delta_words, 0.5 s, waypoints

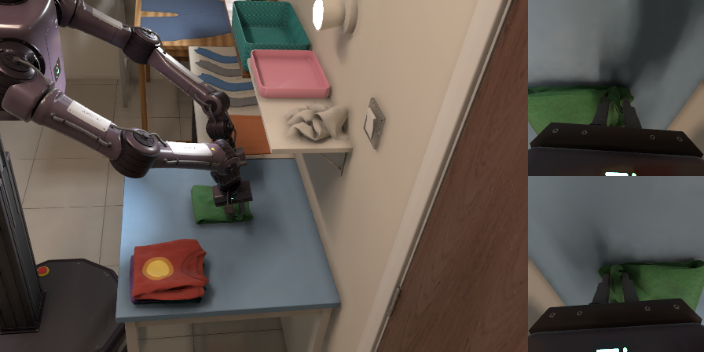R 28 1163 1250, 23 94 25, -97 25 -8, 21. L 13 1163 1367, 29 94 -18, 95 -25 19, 24. Base. Camera 1203, 6 63 77, 100 -9 0

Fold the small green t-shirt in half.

R right 23 up 7 away 2 cw 1 tipright 3 open 9 L right 23 up 7 away 5 ccw 1 tipright 3 open 7 B500500500
